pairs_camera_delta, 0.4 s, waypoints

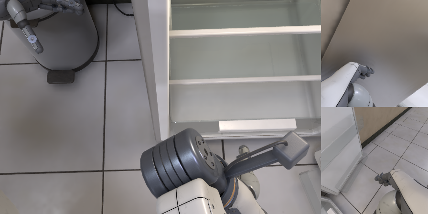R 145 123 496, 40 -14 91, 35 94 0, 96, tips 15 -12 123, 21 106 124, 4 106 125, -13 107 122, -28 104 102. L -206 -161 669, 76 65 7, -62 75 -22, 96, tips 15 12 123, 21 -106 124, 4 -106 125, -13 -107 122, -28 -104 102. Camera 1104, -2 -30 -95

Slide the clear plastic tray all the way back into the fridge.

R: position x=+22 y=-4 z=+3 rotation rx=+6.3 ry=-9.5 rz=-13.4 | L: position x=+0 y=+0 z=+0
